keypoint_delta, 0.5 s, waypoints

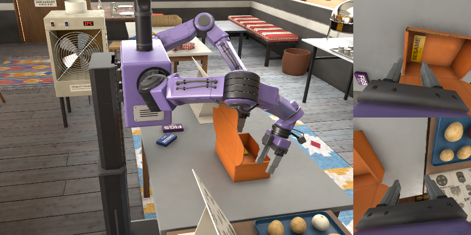R 330 677 973, -33 93 -18, 27 -9 -96, 64. L 287 704 1313, -13 99 -5, 16 -2 -99, 49. Base. Camera 842, 1 45 89, 100 -1 0

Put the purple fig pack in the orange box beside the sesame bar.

R500499500499501501499501501 L488490643461476434489510504 B500500501
